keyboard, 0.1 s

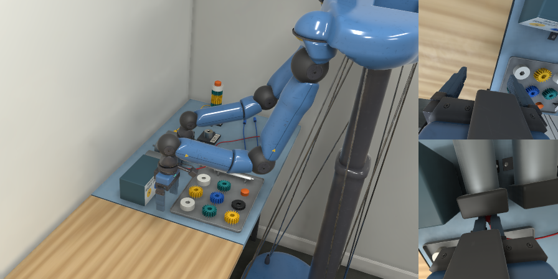R -56 1108 1614, -17 98 6, 37 0 93, 15. L -77 1030 1284, 0 100 0, 37 0 93, 94. Base. Camera 2012, 4 52 85, 100 -7 0

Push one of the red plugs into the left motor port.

R> z23
